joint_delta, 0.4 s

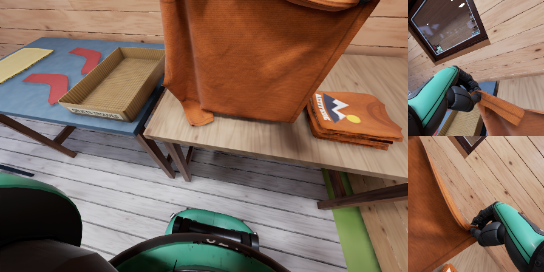R joints 125 71 -82 125 69 -63 37, 533 -191 1149, 48 -1 -88, 82 36 44, 0, tips 18 46 122, 22 60 126, 4 56 124, -12 53 122, -27 55 109. L joints -10 140 58 112 79 -77 96, 538 155 1232, 49 0 -87, -78 -45 -44, 0, tips 15 -46 121, 20 -59 125, 4 -56 125, -12 -53 121, -28 -55 109. Torso joints 189. Base. Head 11 46. Camera 160 16 1221, 53 14 -84, 20 -98 -4

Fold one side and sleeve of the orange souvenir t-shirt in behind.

R439473454456422571513500t501524487i498482492m500494497r500501500l500500500 L381502521479405514532500t504477488i501517494m500507496r500500500l500500500 B500500500
